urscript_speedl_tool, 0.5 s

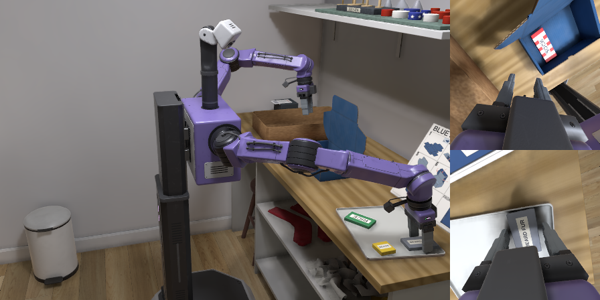R 591 755 1154, 19 98 2, 10 0 -100, 71. L 368 568 1915, 13 98 -15, -50 -6 -86, 42. Base. Camera 778, 0 37 93, 100 1 0

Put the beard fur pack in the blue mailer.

speedl(in_tool([0.000, 0.000, 0.002, 0.00, 0.00, 0.00]), a=5) # right
rq_move(67) # right
speedl(in_tool([0.000, 0.000, 0.000, 0.00, 0.00, 0.00]), a=5) # left
rq_move(141) # left
set_base([0.000, 0.000, 0.000])
